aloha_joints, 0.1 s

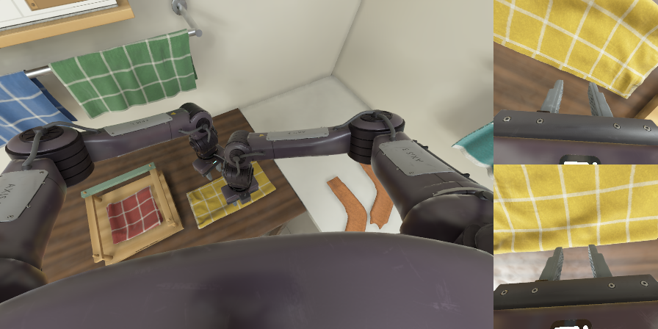R joints 63 18 -99 92 -73 -26 142, 369 -22 842, 0 0 -100, 34 -94 0, 38. L joints 70 17 -100 72 -69 -13 6, 488 66 845, 0 0 -100, -66 75 0, 38. Torso joints 833. Base. Head -8 60. Camera 123 -9 1526, 49 -7 -87, -14 -99 0
[1.229, 0.299, -1.743, 1.259, -1.207, -0.227, 0.100, 0.35, 1.108, 0.314, -1.720, 1.608, -1.282, -0.449, 2.486, 0.35, 0.833, 0.000, 0.000, 0.000, -0.138, 1.049]

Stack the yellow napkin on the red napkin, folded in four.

[1.248, 0.247, -1.772, 1.207, -1.196, -0.193, -0.052, 0.32, 1.102, 0.303, -1.723, 1.599, -1.277, -0.454, 2.486, 0.35, 0.833, 0.000, 0.000, 0.000, -0.138, 1.049]
